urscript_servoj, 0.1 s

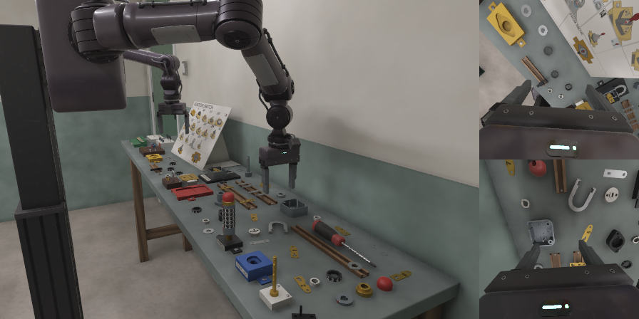R joints 95 41 -124 87 -59 5 48, 512 -252 86, 1 -1 -100, -100 2 -1, 78. L joints 121 79 -134 118 -75 -1 -3, 376 372 169, 1 -1 -100, 77 -64 1, 110. Torso joints 848. Base. Camera 0 -1019 411, 43 87 -26, 89 -45 -1
servoj([1.6658, 0.7069, -2.1701, 1.5120, -1.0324, 0.0954, 0.8343]) # right
rq_move(74) # right
servoj([2.1178, 1.3709, -2.3321, 2.0528, -1.3166, -0.0121, -0.0554]) # left
rq_move(0) # left
set_torso([0.848])
set_base([0.000, 0.000, 0.0000])

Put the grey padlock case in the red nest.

servoj([1.6632, 0.7081, -2.1723, 1.5046, -1.0302, 0.0992, 0.8295]) # right
servoj([2.1151, 1.3604, -2.3303, 2.0525, -1.3142, -0.0096, -0.0497]) # left
set_base([0.000, 0.000, -0.0012])
